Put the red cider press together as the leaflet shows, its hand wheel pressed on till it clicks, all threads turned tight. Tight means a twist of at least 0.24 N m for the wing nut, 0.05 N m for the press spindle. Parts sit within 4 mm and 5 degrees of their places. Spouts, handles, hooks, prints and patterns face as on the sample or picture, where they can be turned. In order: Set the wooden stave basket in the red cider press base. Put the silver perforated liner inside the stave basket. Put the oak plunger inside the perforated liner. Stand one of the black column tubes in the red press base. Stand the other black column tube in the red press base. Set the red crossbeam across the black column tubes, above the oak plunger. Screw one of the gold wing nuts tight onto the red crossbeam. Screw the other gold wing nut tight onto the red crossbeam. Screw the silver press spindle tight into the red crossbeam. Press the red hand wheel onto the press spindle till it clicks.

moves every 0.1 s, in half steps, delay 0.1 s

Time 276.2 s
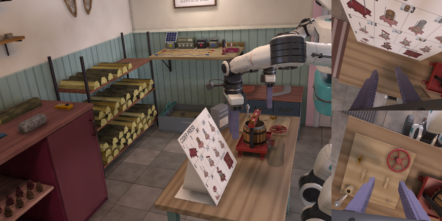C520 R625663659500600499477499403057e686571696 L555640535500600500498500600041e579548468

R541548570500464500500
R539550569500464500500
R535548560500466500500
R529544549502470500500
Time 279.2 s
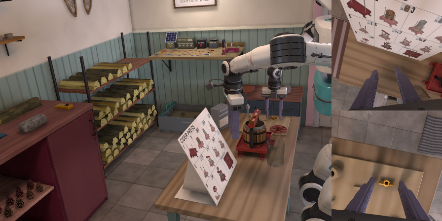C520 R639691682501600500593499464057e694575695 L555640535500600500498500600041e579548468

hold
hold
hold
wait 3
R498490500
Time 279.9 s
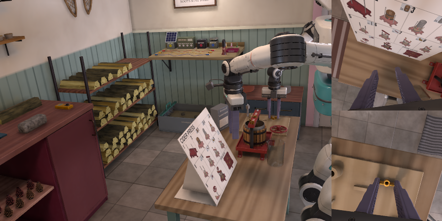C520 R639691682501600500593499464035e694575695 L555640535500600500498500600041e579548468

R498476498
R497454495500492500500
R494438489500484500500
R484434478500476500500
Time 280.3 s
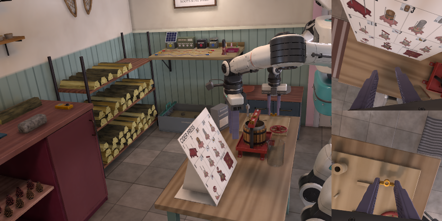C520 R639686682500600500594500466035e697573695 L555640535500600500498500600041e579548468

R475438464498468500500
R467446452498462500500
R461452443500462500500
R458456436500462500500
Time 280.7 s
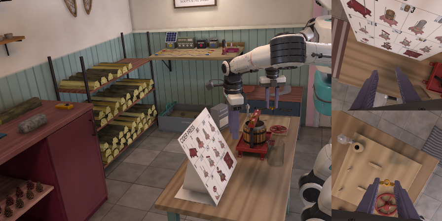C520 R633671673500600500600500492035e698571695 L555640535500600500498500600041e579548468

R456458436500462498500
R456460436498462500500e436502503
R456458434498464500500
R456458434500464500500
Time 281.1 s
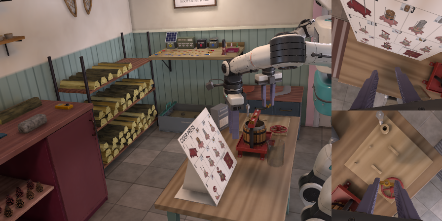C520 R623662659500600500598500521035e686573696 L555640535500600500498500600041e579548468

R456458434500462500500
R456458436498462500500
R456460436498462500500
R456462434500462500500
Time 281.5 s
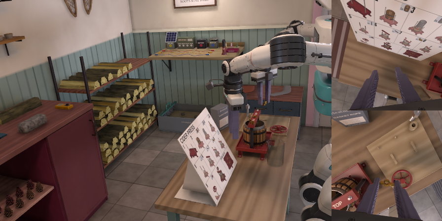C520 R614653645501600500588499548035e670572695 L555640535500600500498500600041e579548468

R456466434500464502500
R457478438498464500500e424488472
R462490443498466500500
R472498458500474502500
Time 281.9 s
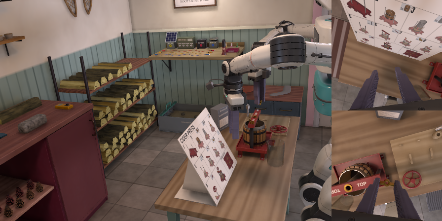C520 R604647631501600500571499570035e653571690 L555640535500600500498500600041e579548468

R483502474500478502500
R492504488500462500500
R497502495498440500500
R500500500498420500500
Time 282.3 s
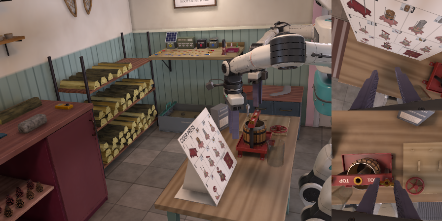C520 R601647626501600500550499586035e645571686 L555640535500600500498500600041e579548468

R500500502500408500500
R500500500500412500500
R500500500500428500500
R500500500500460500500
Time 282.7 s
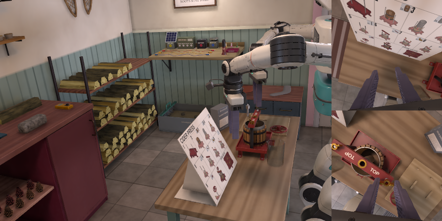C520 R601647626501600500489500599035e645571686 L555640535500600500498500600041e579548468

hold
R500500500500498500500
hold
hold
R500506500
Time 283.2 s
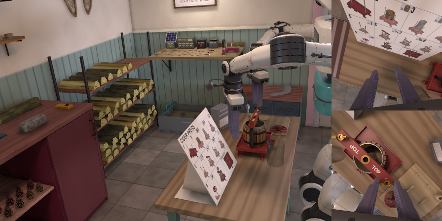C520 R601647626501600500478500597035e645571686 L555640535500600500498500600041e579548468

R500512500500500502500
R500516500
R500516500
R500516500
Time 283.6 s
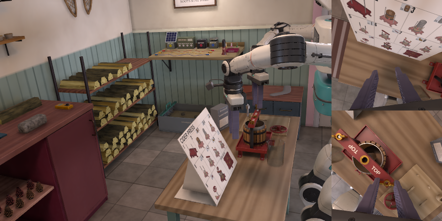C520 R601649626500600500478500597035e645572686 L555640535500600500498500600041e579548468

R500512500
R500508500
hold
hold
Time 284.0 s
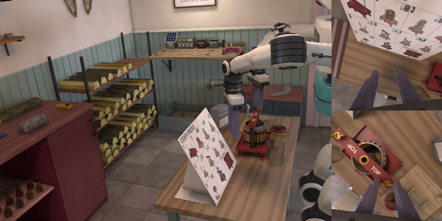C520 R601651626500600500478500597035e646573686 L555640535500600500498500600041e579548468

R498506502500546500500e496498497
R500506502500592500500
R500506502500608500500
R500506502500602500500
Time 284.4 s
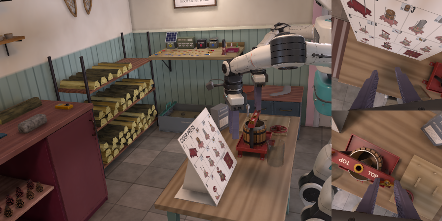C520 R601651626500600500520500598035e645573686 L555640535500600500498500600041e579548468

R500502502500566500500 L500500500
R500496502
R500496502500506500500
hold
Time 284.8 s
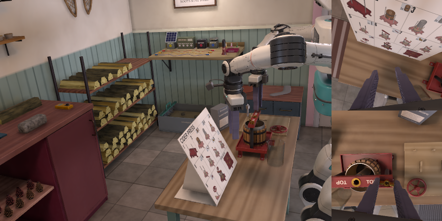C520 R601651626500600500556500583035e646574686 L555640535500600500498500600041e579548468

hold
R500498502
R500500502500500498511
hold
R500500502500500500500
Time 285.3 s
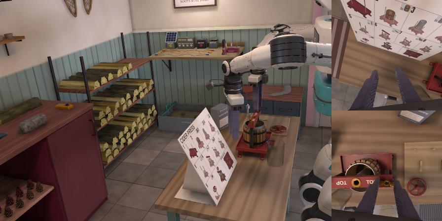C520 R601651626500600500556500583035e646574686 L555640535500600500498500600041e579548468

hold
R498500500
R487500505
R475500511
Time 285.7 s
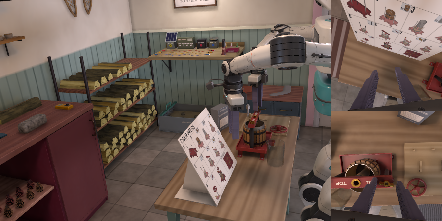C520 R601651626500600500556500583046e646574686 L555640535500600500498500600041e579548468

R477500503
R488500489
R508500479
R525500477
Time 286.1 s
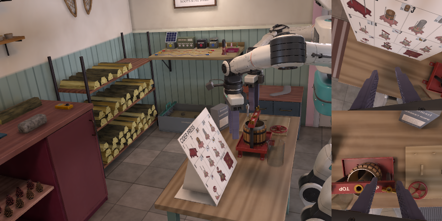C520 R597651626500600500556500583046e644574685 L555640535500600500498500600041e579548468

R532500472
R531502469
R511500467
R493500466
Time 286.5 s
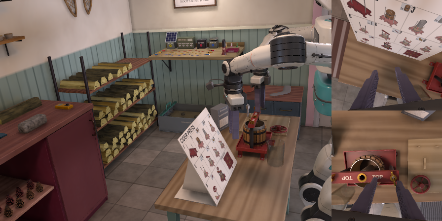C520 R603651620500600500556500583046e643575684 L555640535500600500498500600041e579548468

R477500471e468498477
R467500479e471494480
R461500500
R464500517
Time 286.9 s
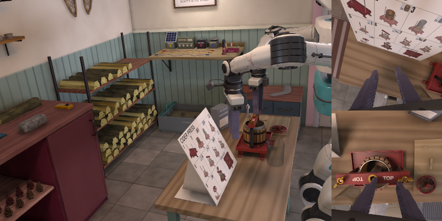C520 R598651615500600500556500583046e636575680 L555640535500600500498500600041e579548468

R466500526
R471500531
R489500533
R509500536
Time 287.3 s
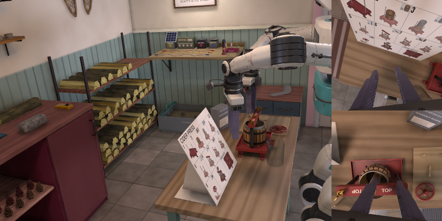C520 R592651620500600500556500583046e636574680 L555640535500600500498500600041e579548468

R525500529
R533502519
R537502499
R538500483
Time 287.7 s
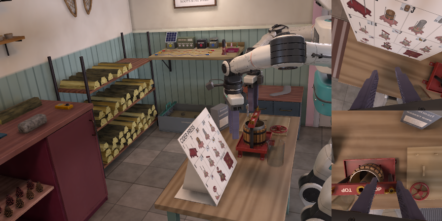C520 R596651625499600500556501583045e642574684 L555640535500600500498500600041e579548468

R536500475
R529502469
R509502465
R491500464
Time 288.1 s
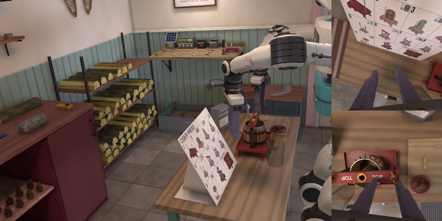C520 R603651620500600500556500583046e642575684 L555640535500600500498500600041e579548468

R475500472
R465500483
R461498500
R464498517
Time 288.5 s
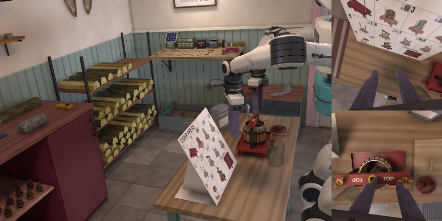C520 R598652615501600500556500583046e636576680 L555640535500600500498500600041e579548468

R466500528
R473500533
R491500535
R509500535
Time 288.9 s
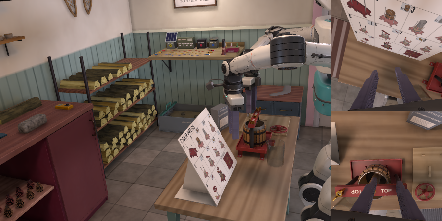C520 R592652621500600500556500583046e637575680 L555640535500600500498500600041e579548468

R525500526
R536502515
R539502498
R538500483
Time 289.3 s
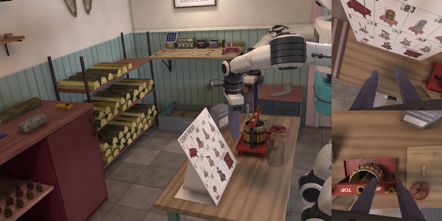C520 R596652625500600500556500583045e642575684 L555640535500600500498500600041e579548468

R534500472
R525500466e486498491
R505500464e473496482
R487500465
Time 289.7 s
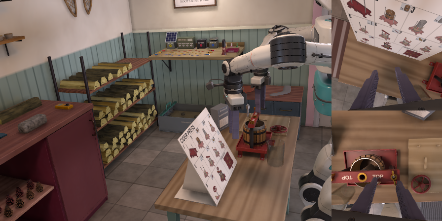C520 R603652619500600500556500583046e642575684 L555640535500600500498500600041e579548468

R475500474
R466500485
R460500504
R462500519
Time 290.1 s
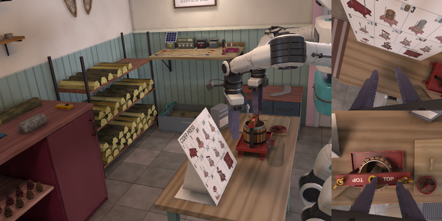C520 R599652615500600500556500583046e636575679 L555640535500600500498500600041e579548468

R466500528
R477502534
R495500536
R513500535
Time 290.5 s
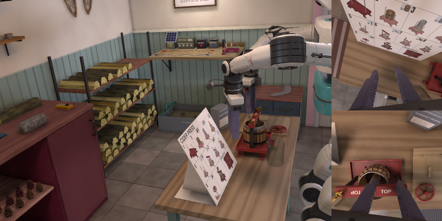C520 R592652621500600500556500583046e637575680 L555640535500600500498500600041e579548468

R527500526
R534502513
R524502503
hold
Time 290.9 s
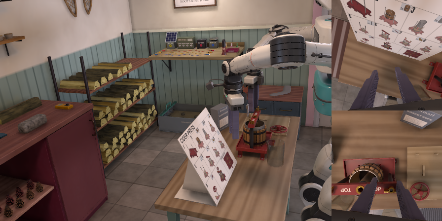C520 R597652625500600500556501583046e643574684 L555640535500600500498500600041e579548468

R504500501
hold
hold
R516500489
